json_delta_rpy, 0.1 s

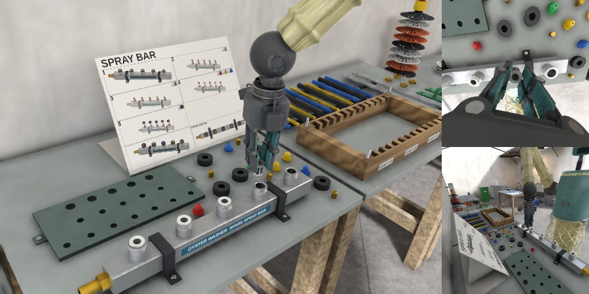R 652 -110 143, 0 0 -100, -58 -81 0, 22. Base. Camera 273 530 613, 52 -68 -52, -77 -63 6

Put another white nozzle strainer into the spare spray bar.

{"arm": {"position": {"x": -5.2, "y": 3.9, "z": -1.7}, "grip": 0.17}}
